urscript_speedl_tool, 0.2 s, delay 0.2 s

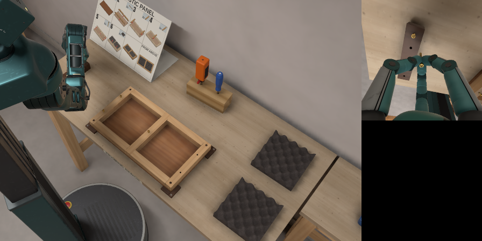R -448 1259 1130, 0 100 1, 59 0 -81, 0, tips 0 -9 151, 6 4 152, -7 4 152. Base. Camera 1351, 0 84 55, 100 0 0

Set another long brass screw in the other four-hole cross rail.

speedl(in_tool([0.073, 0.218, -0.029, -0.02, 0.02, 0.46]), a=5)
rq_move(254)
set_thumb([0.000, 0.000, 0.000])
set_index([0.000, 0.000, 0.000])
set_middle([0.000, 0.000, 0.000])
set_base([0.000, 0.000, 0.00])
